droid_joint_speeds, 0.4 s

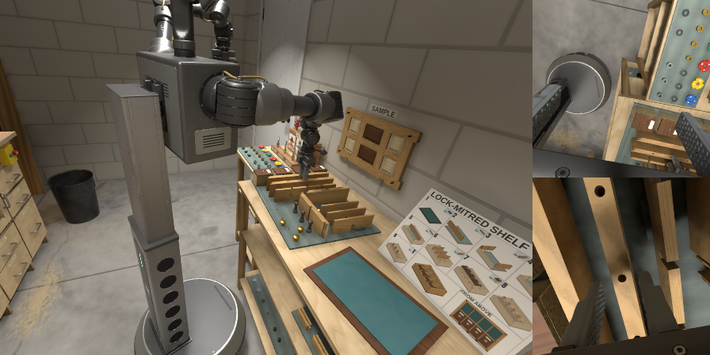R joints 86 5 -117 66 -64 7 -5, 585 -98 969, 0 0 -100, -36 -93 0, 33. L joints 157 45 -138 111 -83 41 -151, 423 403 1372, 0 0 -100, 94 -33 0, 110. Torso joints 904. Base. Camera -287 -786 1519, 59 66 -47, 77 -64 8

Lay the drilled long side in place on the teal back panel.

[-0.10, -0.04, -0.04, -0.13, 0.07, -0.02, -0.07, 0.70, 0.00, 0.00, 0.00, 0.00, 0.00, 0.00, 0.00, 0.00, 0.000, 0.000, 0.000, 0.000]
